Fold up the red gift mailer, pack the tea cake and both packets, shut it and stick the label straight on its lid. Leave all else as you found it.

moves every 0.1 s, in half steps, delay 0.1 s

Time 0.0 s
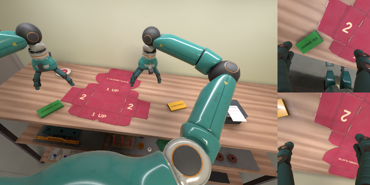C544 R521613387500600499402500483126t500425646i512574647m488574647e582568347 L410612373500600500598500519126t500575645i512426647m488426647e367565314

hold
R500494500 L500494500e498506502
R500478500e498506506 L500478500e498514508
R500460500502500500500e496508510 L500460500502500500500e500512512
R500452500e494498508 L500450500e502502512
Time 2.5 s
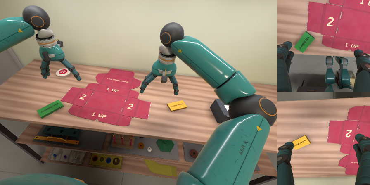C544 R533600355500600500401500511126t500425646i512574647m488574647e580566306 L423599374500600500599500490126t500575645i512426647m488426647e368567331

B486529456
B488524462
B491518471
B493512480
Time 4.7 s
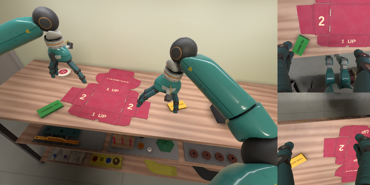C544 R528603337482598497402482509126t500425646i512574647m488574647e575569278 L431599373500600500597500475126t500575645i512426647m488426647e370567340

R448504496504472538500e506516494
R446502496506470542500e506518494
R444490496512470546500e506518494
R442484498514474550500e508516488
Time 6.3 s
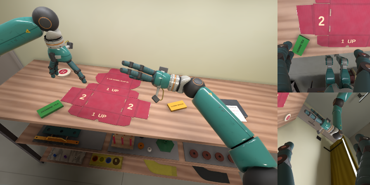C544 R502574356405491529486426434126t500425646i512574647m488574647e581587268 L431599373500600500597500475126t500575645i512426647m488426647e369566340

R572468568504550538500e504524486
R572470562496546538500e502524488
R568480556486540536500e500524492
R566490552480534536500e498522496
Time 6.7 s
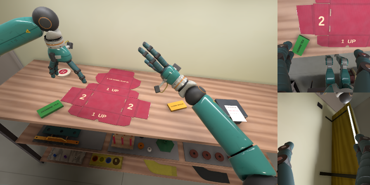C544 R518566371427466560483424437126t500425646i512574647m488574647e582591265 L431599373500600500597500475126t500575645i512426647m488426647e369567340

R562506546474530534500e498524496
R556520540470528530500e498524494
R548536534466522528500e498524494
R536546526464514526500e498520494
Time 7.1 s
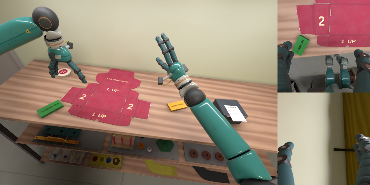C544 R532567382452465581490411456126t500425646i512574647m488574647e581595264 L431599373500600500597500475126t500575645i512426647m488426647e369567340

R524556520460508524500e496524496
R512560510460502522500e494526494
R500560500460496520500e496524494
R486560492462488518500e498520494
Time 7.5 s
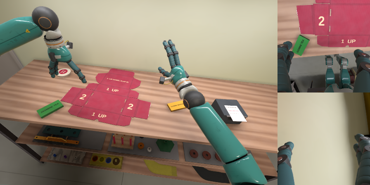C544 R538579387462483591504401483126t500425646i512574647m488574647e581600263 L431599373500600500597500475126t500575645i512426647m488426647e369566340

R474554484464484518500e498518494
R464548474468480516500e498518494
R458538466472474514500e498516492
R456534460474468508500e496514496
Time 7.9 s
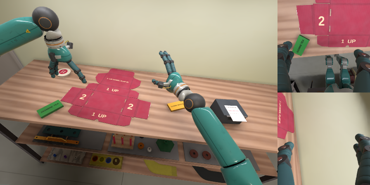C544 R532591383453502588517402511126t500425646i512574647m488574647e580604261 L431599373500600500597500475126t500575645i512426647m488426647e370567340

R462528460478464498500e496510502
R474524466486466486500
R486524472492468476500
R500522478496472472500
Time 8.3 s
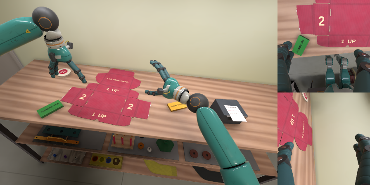C544 R524598375433516573510405530126t500425646i512574647m488574647e580606261 L431599373500600499597500475126t500575645i512426647m488426647e369567340

R508524482496476470500e494494516
R512524484498478470500e494494518
R516522486498478470500e494492518
R518522484496480474500e496490516
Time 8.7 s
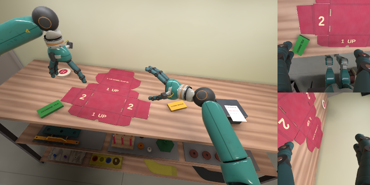C544 R525603370426533559484406531126t500425646i512574647m488574647e579605265 L431599373500600500597500475126t500575645i512426647m488426647e369566340

R518516484496482478500e496490514
R518516482496482480500e498490510
R516512484498482482500e498490510
R514512484498486484500e498494510
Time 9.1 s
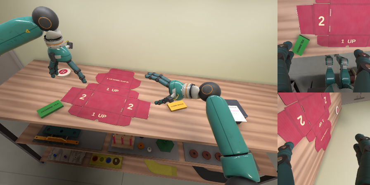C544 R529607366425547547464412529126t500425646i512574647m488574647e578603267 L431599373500600500597500475126t500575645i512426647m488426647e369566340

R512510486498488488500e498496506
R512506488498488490500e496496508
R510504490498490492500
R506504492498494494500
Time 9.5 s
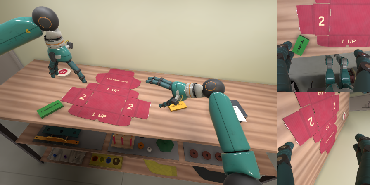C544 R532610363426554539452416526126t500425646i512574647m488574647e577602269 L431599373500600500597500475126t500575645i512426647m488426647e369566340

R504504494498496496500
hold
R502500500
hold
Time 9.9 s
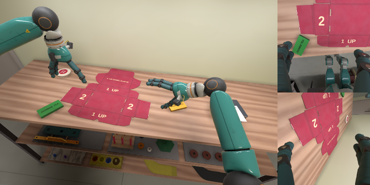C544 R533610361426557536449418525126t500425646i512574647m488574647e577601270 L431599373500600500597500475126t500575645i512426647m488426647e369566340

hold
hold
R478506520508498484500t500508500i500492500m500492500 L510518524510500494500e488496496
R458514540516498470500t500512500i500488500m500488500 L520536548522502486500e484500494
R448516548518498466500t500511500i500489500m500489500 L522542560526502482500
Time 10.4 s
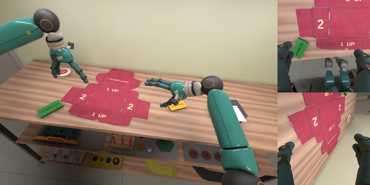C544 R530611364430561538443421521122t500430646i512569647m488569647e577601271 L432602376503600505597499475126t500575645i512426647m488426647e369566340

R450516548518498466500t500509499i500490499m500490499 L522542560526502482500
R452520548518498464500t500507500i500489500m500489500 L522542558528500482500
R452524548518498464500t500506500i500489500m500489500 L522544556528500482500e484542498
R454526548520498466500t500506500i500488500m500488500 L520548554528502482500
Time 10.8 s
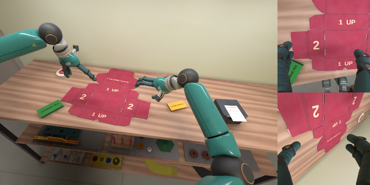C544 R520616375447571546424436510096t500442646i512555647m488555647e572599279 L437611390515596524596492473126t500575645i512426647m488426647e366570339

R456532546520498466500t500507500i500489500m500489500 L520550552526502482500
R462544540518498466500t500507500i500489500m500489500 L518554546526500482500
R470554532518498466500t500508500i500495500m500495500 L514560540526500482500
R480562522516498470500t500509500i500495500m500495500 L510568530524500486500
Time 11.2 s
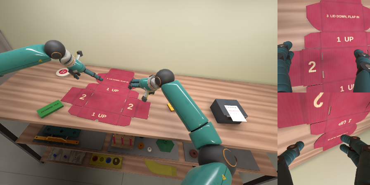C544 R511624384465575555410457501075t500449646i512542647m488542647e565600287 L441622401527587542594486470126t500575645i512426647m488426647e363580338

R490566512512500478500t500509500 L506570518518502488500
R496558506508500488500t500499500 L504564510510502492500
R500546504504500494500t500511499i500488499m500488499 L500552504
R502534502t500502500i500498500m500498500 L502538502502498500500
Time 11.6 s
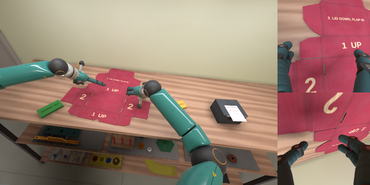C544 R509637387475575561405470498065t500456646i512538647m488538647e562605288 L442636405533579551593483467126t500575645i512426647m488426647e359589336

R500524500t500514498i500492499m500492499 L500526500
R500512500t500499500i500505500m500505500 L500514500
Rt500498500
R500506500
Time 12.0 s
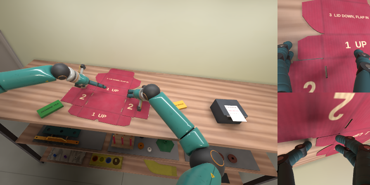C544 R509641387475575562404471497052t500465645i512534646m488534646e561607288 L442639405532579553593484467126t500575645i512426647m488425646e360591336

Rt500494501 L498510500498500498500
Rt500494501
Rt500493501
L500508500
R504506496t500493501 L504506496m500501501
R504504492t500492501 L510502490
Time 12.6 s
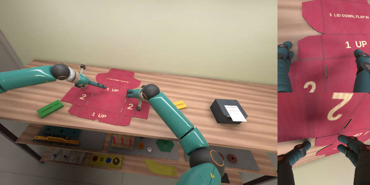C544 R509641387475575562404471497057t500464645i512538646m488538646e561607288 L442639405532579553593484467126t500575645i512426647m488426646e360592336

R512504486 L522502482m500502501
R522504482t500493500 L532500480
R536504480 L540500478m500504501
R544504478 L546500478m500505501
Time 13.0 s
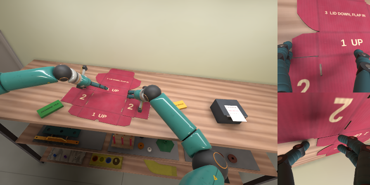C544 R511640385476575562404471497061t500460646i512538646m488538646e564607286 L446639402532579552593484467126t500575645i512426647m488424646e362592337

R548504472498500502500 L546500472
R548504468t500497500 L544500466m500504501
R540506460498498500500 L534502456498498500500
R530506454498496500500t500498500 L522502448498496500500m500502501e506502502
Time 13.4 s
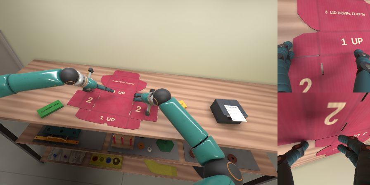C544 R520640379475575562404471497062t500458645i512538646m488538646e570606278 L456639396532579552593483467126t500575645i512426647m488427646e368594339

R516504448498496502500t500499501 L508502442500494498500e496498500
R506504446498496502500 L498502438500494498500m500501501
R500504446498494502500 L494502436498494500500
R498506448498494502500t500499500 L492502436498494500500
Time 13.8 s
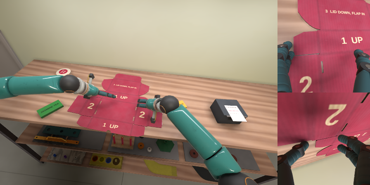C544 R524640369473575561405471494062t500459646i512538646m488538646e577605269 L459639384531579553594483471126t500575645i512426647m488427647e368594339

R498506448498494500500t500500499 L492502438500494500500
R496506448496494500500t500501500 L492502440498494498500
R498504454496496502500 L494502446498494498500m500499500
R498504462498496502500 L494502454
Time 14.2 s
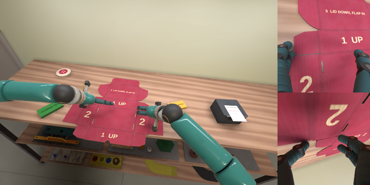C544 R523640358471575559405471490061t500460645i512538646m488538646e581603261 L457639371528579554595483474126t500575645i512426647m488427647e367595338

R498504468498496502500 L496502464498496500500
R498502476e508484484 L498500470498496500500
R500494490 L504488474500496502500
R504484502496500504500t500498500 L514476472502498504500
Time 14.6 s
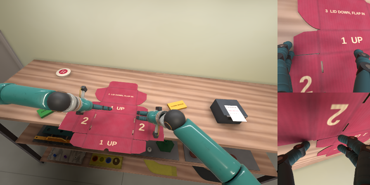C544 R523640352469575558405471488059t500461646i512538646m488538646e583600256 L457639362527579555596483477126t500575646i512426647m488426647e367597338

R510468516494500514500t500499500 L532476450504498508500
R512460528490502522500t500500499 L549484424506496512500e604498523
R512462540486504530500t500501500 L559494410508494514500e634478523
R512470546484504534500t500501500 L561502406508494516500e648454515
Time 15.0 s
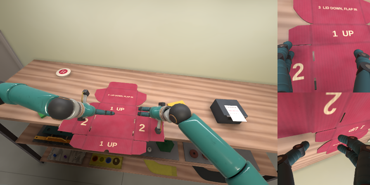C544 R524634355463575555408462490061t500460646i512538646m488538646e583597258 L463635351521579558597489479126t500575646i512426647m488427647e381596342

R512478550484504534500 L559512408508494518500e652446501
R510484554484504536500 L553520416506496516500m500499499e644448483
R510492554482504536500 L536534440504496512500e604466479
R512494556484506534500 L522540466502498506500e562484482
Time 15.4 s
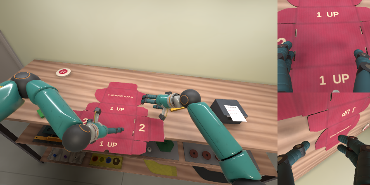C544 R526629365446569547421439499060t500461646i512538646m488538646e579601267 L475637332509577563598502483126t500575646i512426647m488427647e413586342

R512494556484506534500 L510534484e530492490
R512498556484506534500 L502520496e512488496
R514498556484506534500 L500512500498500500500e504486500
R514498552484504532500 L498510500m500501501e502486500
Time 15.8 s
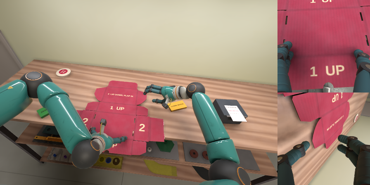C544 R528627377430559541440421510060t500461646i512538646m488538646e570604279 L478643328507576564599505484126t500575646i512426647m488425646e422582340

R510498542486504524500 Le504486498
R506500528490504516500 L500502500
R504504512496502508500 Le500492500
hold
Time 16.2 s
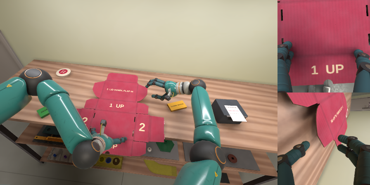C544 R530627386421548538456412520060t500461646i512538646m488538646e560602291 L478644328506577564599505484126t500575646i512426647m488425647e423580340

R502500502500502500500
Lm500502500
hold
hold
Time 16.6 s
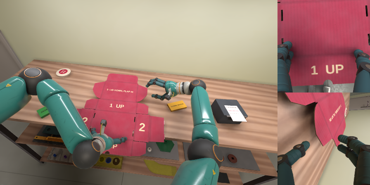C544 R530627387421547538457412520060t500461646i512538646m488538646e559602292 L478644328506577564599505484126t500575646i512426647m488425646e423579340

R484514510500500502500 Lm500502501
R466526520502498504500
R452524522
R448512518502498502500 Lm500503501
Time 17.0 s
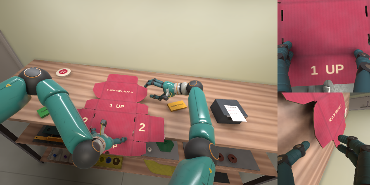C544 R527629389420546538458411520060t500461646i512538646m488538646e556603294 L478644328506577564599505484126t500575645i512426647m488425646e423579340

R444506514502498504500
R444502512
R456498510502500502500 L500498502e500490500
R470496506502500502500 L500490504e502474498
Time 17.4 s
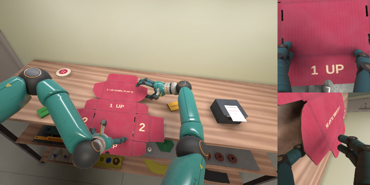C544 R515631392418544537460410518060t500461646i512538646m488538646e552606296 L478644328506577564599505484126t500575645i512426647m488425646e423579340

R486496504 L502476512m500503502e496460500
R496496502 L502466520500498500500m500501501e492456500
R500496500 L500472536m500499500
L500482550
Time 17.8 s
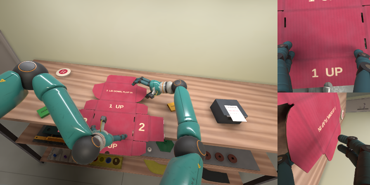C544 R511630393418543538461410517060t500461646i512538646m488538646e551607297 L478640330506577564599505485126t500575645i512426647m488428647e422572340

L498496556
L498504554500498500500
L498518540
R500498498 L500526526
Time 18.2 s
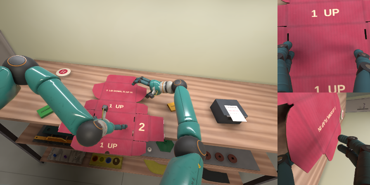C544 R511630393418543538461410517060t500461646i512538646m488538646e551607297 L478638341505577564599505485126t500575646i512426647m488427647e415569342

R500492492508498500500 L502528512
R500482484516494498500 L500522504
R498466476524488496500 L500520500
R498452470528480496500 Lm500501500
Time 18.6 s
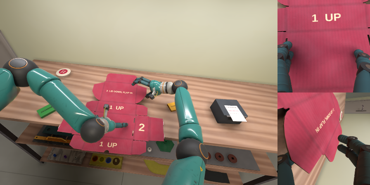C544 R511628391417541538460409511060t500460646i512538646m488538646e553608294 L478642345505577564599505486126t500575645i512426647m488425646e414572342

R498446462528476494500 L498516500
R496444458526474492500e526486484
R496448452526474490500e528486482 Lm500503501
R496452444528474488500t500502499e530492474
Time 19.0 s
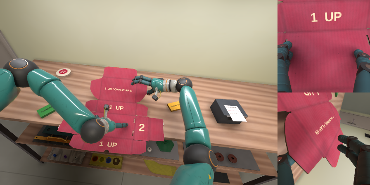C544 R510617383413537533456411486061t500459646i512538646m488538646e559608290 L478643345506576564599505486126t500575645i512426647m488424646e414573342

R494458432530480490500t500503499e540504456
R495462424532486492500
R495472412534492494500t500503500 Lm500504502
R493480402536496496500
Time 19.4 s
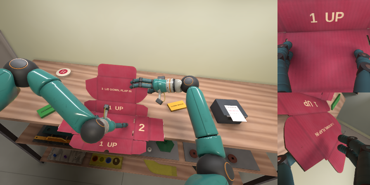C544 R509608368412537528454421460060t500460645i512538646m488538646e567608281 L478643345506576564599505486126t500575645i512426647m488424646e414572342

R493494398538498498500
R493506398538500498500e535538388 Lm500505502
R493518402536500498500t500502500e525538388
R493526414532498498500e511538400
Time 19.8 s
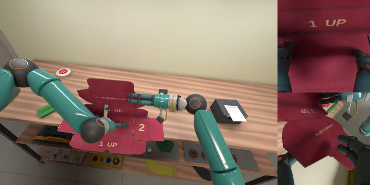C544 R507606347412530537452437439060t500461645i512538646m488538646e577616258 L478643345505576564599505486126t500575645i512426647m488425646e415572342

R494520446522498498500
R498508484508498500500 Lm500506502
R500494528488498502500 Lt500499501
R504482564472498502500t500504500 Lt500498501m500506503
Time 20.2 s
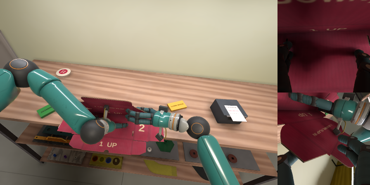C544 R506609335413525542452449429061t500459646i512538646m488538646e578622244 L478643345506576565599505485126t500576645i512426647m488425646e415573342

R507478592464500504500
R509484602460500504500 L498514500498498500500
R517498604460500504500
R531508598462502502500 Lm500507502
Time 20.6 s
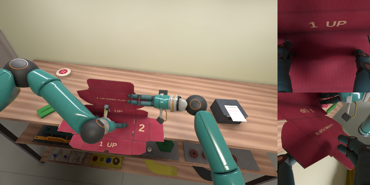C544 R508605352412532534454433442058t500463645i512538646m488538646e575614264 L478642345505576565599505486126t500576645i512426647m488425647e415573342

R553518584466504502500t500499500
R572522566472504502500
R570520544480502502500t500498500 Lt500497501
R554514526486502500500
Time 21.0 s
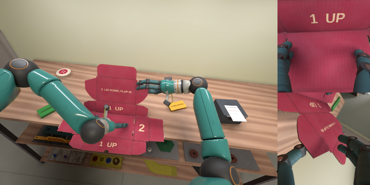C544 R518608369411537526455420461058t500462646i512538646m488538646e567606282 L478643345505576565599505486126t500576645i512426647m488425646e415573342

R528508514 Lm500507503
R510502506498502500500 Lm500508503
R502502502 Lt500496501
hold
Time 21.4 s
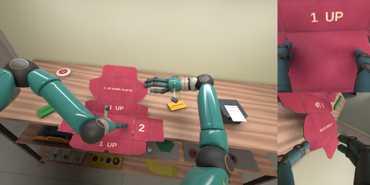C544 R525610373411538525455417467059t500461645i512538646m488538646e565603287 L478643345505576565599505486126t500576645i512426647m488425646e415573342

hold
Lt500496502m500509503
hold
R502502502 Lt500495502
Lt500495502
hold
